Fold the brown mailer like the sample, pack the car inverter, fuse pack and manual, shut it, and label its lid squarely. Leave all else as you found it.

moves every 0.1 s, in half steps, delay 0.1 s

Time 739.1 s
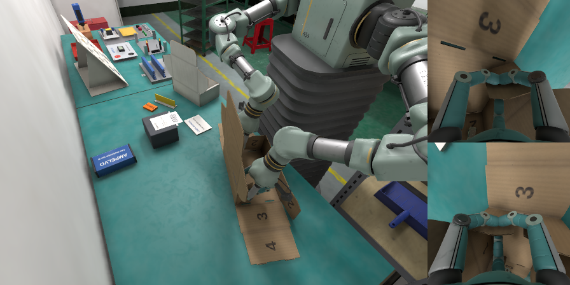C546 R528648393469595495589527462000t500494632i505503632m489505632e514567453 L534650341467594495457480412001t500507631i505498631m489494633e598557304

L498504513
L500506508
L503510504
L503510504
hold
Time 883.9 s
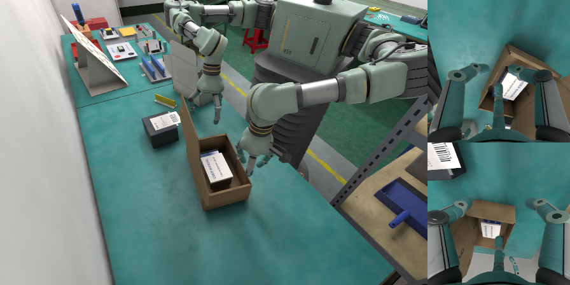C546 R502625407496597477600502490103t500440647i552530647m449530647e472563483 L535628350500600500470500405040t500528647i524486647m476486646e604548349

R528496464498488500500 L553498479500486500500 B500505474
R528498464500488500500 L553496479500486500500 B501505473
R525498462500486500500 L553498477500486500500 B501505473
R525498462500486500500 L553498479500488500500 B501505473
R523498463500486500500 L553498479500486498500 B500505473
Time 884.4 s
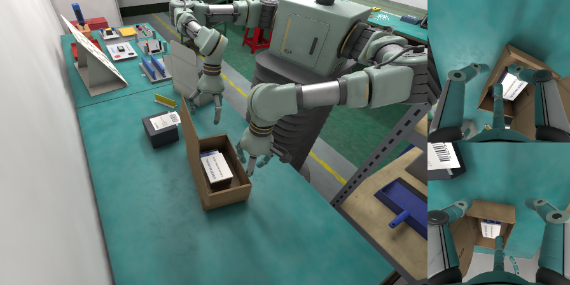C546 R503625407495597477599502490103t500440647i552530647m449530647e477563485 L535628349499600500470500405040t500528647i524486647m476486646e603548343

R525498462500486500500 L555498479500486498500 B500505473
R525498462500486500500 L555496479500486500500e542494484 B500505473
R527498462498486500500 L553496479500486500500 B500506473
R525498462498486500500 L553498477500486500500 B500506473
R527498462498486502500 L553498479500486500500 B501505473
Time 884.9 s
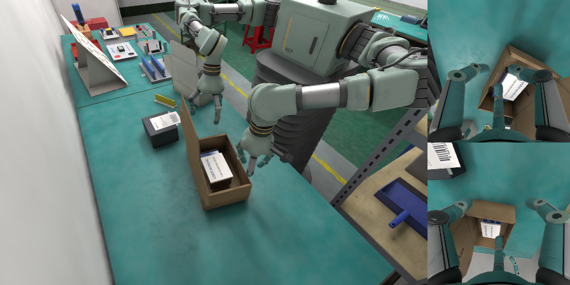C546 R503625407496597477600502491103t500440647i552530647m449530647e482563487 L536627350500600500470500404040t500528647i524486647m476486646e602546338

R525498462500486500500 L555498477500486500500 B501505473
R525496462500486500500 L551498480500488500500 B501505473
R524496465500488500500 L551498480500488500500 B500505473
R526496464500488500500 L553496479500488500500 B500505474
R526496464500488500500 L553496481500486500500 B500505474
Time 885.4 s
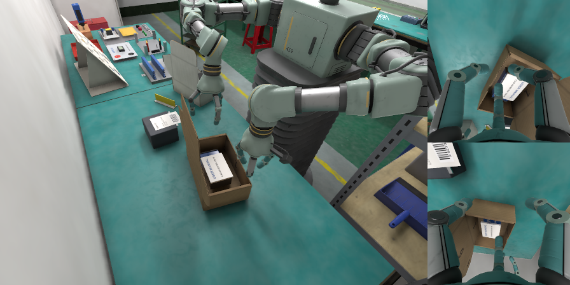C546 R503625407495597477600503490103t500440647i552530647m449530647e487563489 L536628349500600500470500405040t500528647i524486647m476486646e601546333

R526498464500486500500 L553496481500486500500 B500505474
R524498465500486500500 L549498480500486498500 B500505474
R524498467498486500500 L549498480500488498500 B501505474
R524498467498488500500 L549496480500488500500 B501505475
R524498465498488500500 L550498482500488500500 B500505475
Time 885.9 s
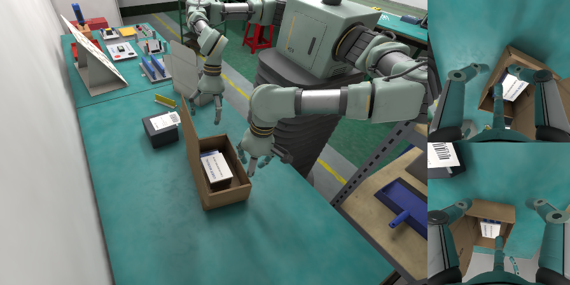C546 R503625407495597477600503491103t500440647i552530647m449530647e492563490 L536628349500600500470500405040t500528647i524486647m476486646e600547328

R522498467500488500500 L548496483500488500500 B500505475
R524496467500488500500 L550496484498488500500 B500505476
R523496469500488500500 L548496483498488500500 B501504477
R523498469500488500500 L545498481500488500500 B500504477
R521498470500488500500 L544498483500488498500 B500504477
